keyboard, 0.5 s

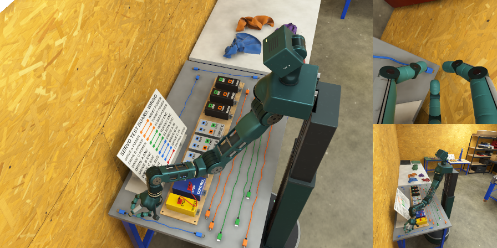R -306 1464 664, -70 68 -20, -71 -64 29, 32, tips 0 -24 152, 20 12 152, -22 12 152. Base. Camera 1556, -4 78 62, 100 5 0

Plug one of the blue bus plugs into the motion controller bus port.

> a22 f19 w16 k12 e29 x1
